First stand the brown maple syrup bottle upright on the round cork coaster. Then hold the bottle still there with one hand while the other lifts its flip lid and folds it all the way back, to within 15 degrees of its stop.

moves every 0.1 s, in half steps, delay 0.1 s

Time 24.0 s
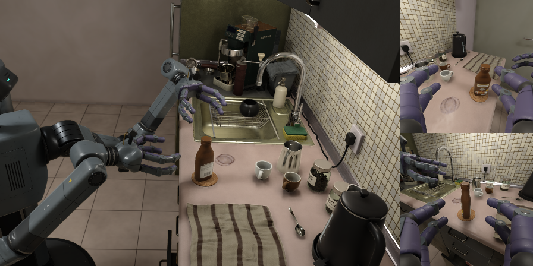C531 R485673501583524550552500414088t522446676i522553676m478553676r478447676e362723421 L517660556553526419416500445120t522569676i522431676m478431676r478569676e433736596

hold
hold
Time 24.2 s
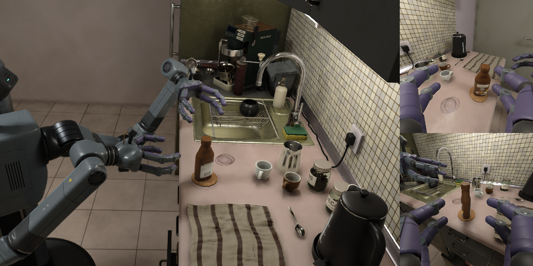C531 R485672501583524550552500414088t522446676i522553676m478553676r478447676e362723421 L517660556553526419416500445120t522569676i522431676m478431676r478569676e433736596

hold
Re499488490
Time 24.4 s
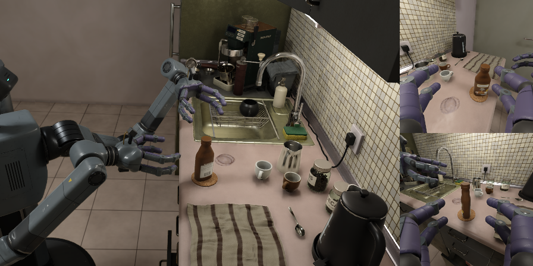C531 R485673501583524550552500414088t522446676i522553676m478553676r478447676e362723421 L517660556553526419416500445120t522569676i522431676m478431676r478569676e433736596

Re494470471
Re490454459
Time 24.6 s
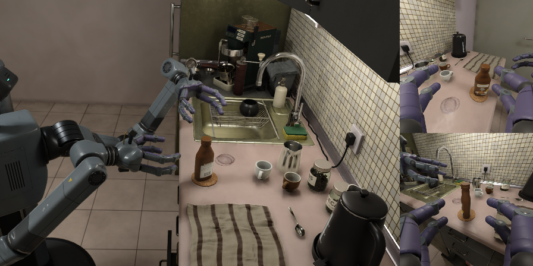C531 R485672501583524550552500414088t522446676i522553676m478553676r478447676e361722420 L517660556553526419416500445120t522569676i522431676m478431676r478569676e433736596

Re490448459
Re489448460
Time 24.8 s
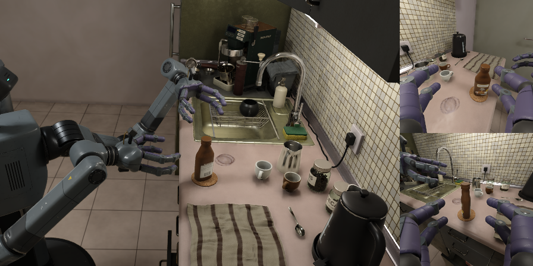C531 R485672501583524550552500414088t522446676i522553676m478553676r478447676e360717415 L517660556553526419416500445120t522569676i522431676m478431676r478569676e433736596

Re488444462
Re488444467
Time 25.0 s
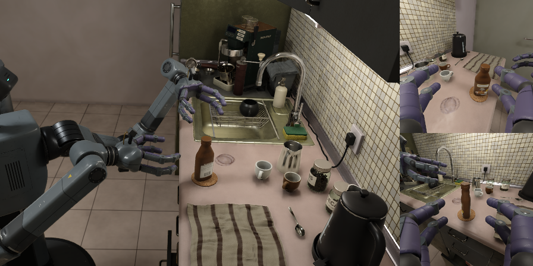C531 R485673501583524550552500414088t522446676i522553676m478553676r478447676e359712411 L517660556553526419416500445120t522569676i522431676m478431676r478569676e433736596

Re489444472
Re488442474
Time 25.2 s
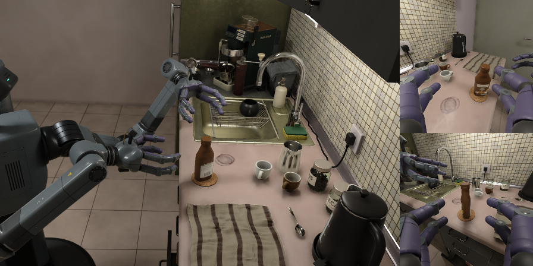C531 R485672501583524550552500414088t522446676i522553676m478553676r478447676e358705407 L517660556553526419416500445120t522569676i522431676m478431676r478569676e433736596

Re485440474
Re488438481
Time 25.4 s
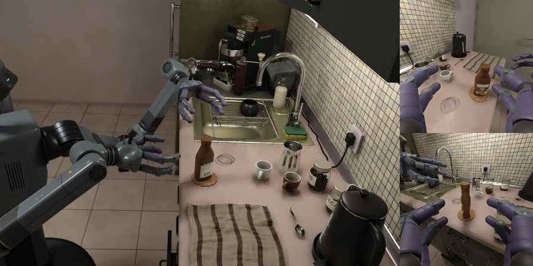C531 R485673501583524550552500414088t522446676i522553676m478553676r478447676e356699404 L517660556553526419416500445120t522569676i522431676m478431676r478569676e433736596

Re489440487
Re489442487
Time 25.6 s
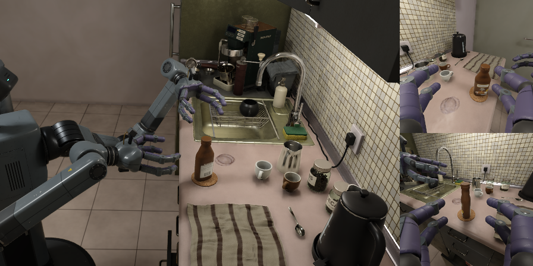C531 R485673501583524550552500414088t522446676i522553676m478553676r478447676e355692402 L517660556553526419416500445120t522569676i522431676m478431676r478569676e433736596

Re487442490
Re486442492
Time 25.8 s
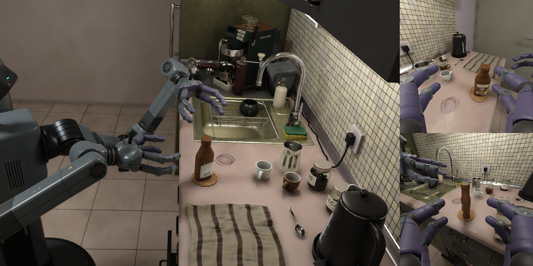C531 R485673501583524550552500414088t522446676i522553676m478553676r478447676e353686400 L517660556553526419416500445120t522569676i522431676m478431676r478569676e432735596

Re486438496
Re487440499
